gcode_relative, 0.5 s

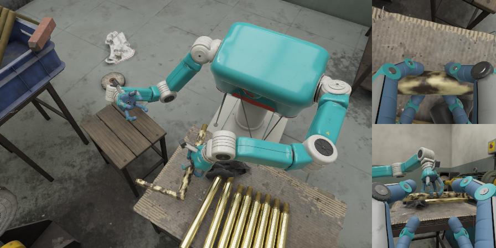R 504 -375 700, 29 88 37, 76 3 -65, 62, tips 0 -38 123, 38 0 123, 0 38 123, -38 0 123. L 600 -81 668, 7 -41 -91, -59 -75 29, 39, tips 0 27 122, 26 0 122, 0 -25 122, -24 0 121. Camera 936 76 1489, -49 -26 -83, -48 88 0

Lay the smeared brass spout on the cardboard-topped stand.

T1 G91 G1 X0.0 Y0.0 Z0.0 A0.0 B0.0 C0.0 S62.0
T2 G91 G1 X13.8 Y14.0 Z-43.6 A8.1 B1.6 C0.7 S24.0
T2 M100 (index) -1.1 -1.0 -0.9
